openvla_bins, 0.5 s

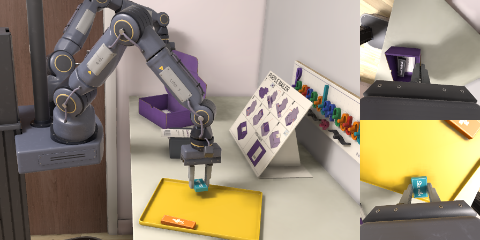R 58 190 1292, -4 94 35, -97 5 -25, 37. L -72 -241 2017, 9 99 13, 83 -15 53, 2. Base. Camera 1518, 4 -94 -35

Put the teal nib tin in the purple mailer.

127 56 175 126 168 142 80 128 128 128 128 128 128 7 128 128 128
